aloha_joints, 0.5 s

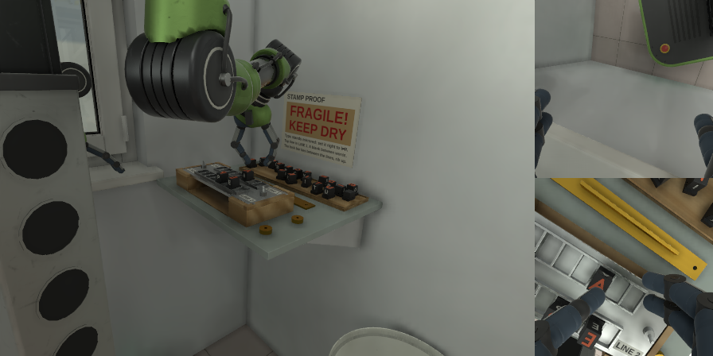R joints -3 -18 120 36 -99 82, 367 -152 114, 18 -6 -98, 24 -97 10, 34, tips 0 -26 146, 12 25 147, -12 25 147. L joints -22 -49 126 0 -97 2, 153 193 52, 32 -11 -94, -88 32 -34, 126, tips 0 75 145, 12 -74 147, -12 -74 147. Torso joints 791. Base. Camera -312 -472 309, 87 37 -31, 41 -91 4
[-0.387, -0.852, 2.201, 0.008, -1.697, 0.037, 1.00, 0.000, 0.075, 0.145, 0.012, -0.074, 0.147, -0.012, -0.074, 0.147, -0.051, -0.313, 2.095, 0.624, -1.728, 1.433, 0.27, 0.000, -0.026, 0.146, 0.012, 0.025, 0.147, -0.012, 0.025, 0.147, 0.791, 0.000, 0.000, 0.000]

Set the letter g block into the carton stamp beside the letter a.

[-0.387, -0.852, 2.201, 0.008, -1.697, 0.037, 1.00, 0.000, 0.075, 0.145, 0.012, -0.074, 0.147, -0.012, -0.074, 0.147, 0.060, -0.209, 1.982, 0.211, -1.967, 0.453, 0.27, 0.000, -0.026, 0.146, 0.012, 0.025, 0.147, -0.012, 0.025, 0.147, 0.791, 0.000, 0.000, 0.000]
